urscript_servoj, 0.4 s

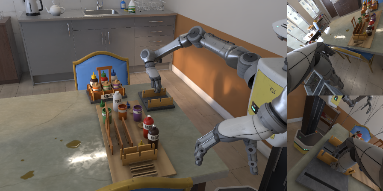R joints 77 86 -122 62 -17 87 43, 486 -562 57, -6 11 -99, -19 97 12, 14, tips 16 35 134, 26 66 136, 7 66 135, -11 45 65. L joints 21 86 26 130 103 -93 25, 453 399 351, 0 0 -100, -91 42 0, 104, tips 9 10 133, 25 -112 135, 7 -113 135, -11 -113 131. Torso joints 596. Base. Camera 694 829 763, -8 -88 -47, -100 8 1
servoj([1.3386, 1.5002, -2.1259, 1.0757, -0.3041, 1.5186, 0.7420]) # right
rq_move(219) # right
set_thumb([0.016, 0.035, 0.134]) # right
set_index([0.026, 0.066, 0.136]) # right
set_middle([0.007, 0.066, 0.135]) # right
set_ring([-0.011, 0.045, 0.065]) # right
servoj([0.3680, 1.5064, 0.4592, 2.2632, 1.8057, -1.6189, 0.4428]) # left
rq_move(0) # left
set_thumb([0.009, 0.010, 0.133]) # left
set_index([0.025, -0.112, 0.135]) # left
set_middle([0.007, -0.113, 0.135]) # left
set_ring([-0.011, -0.113, 0.131]) # left
set_torso([0.596])
set_base([0.000, 0.000, 0.0000])

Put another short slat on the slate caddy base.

servoj([1.3920, 1.5339, -2.1119, 1.1036, -0.3372, 1.5460, 0.7917]) # right
rq_move(218) # right
set_ring([-0.011, 0.044, 0.070]) # right
servoj([0.3670, 1.5057, 0.4607, 2.2635, 1.8056, -1.6195, 0.4427]) # left
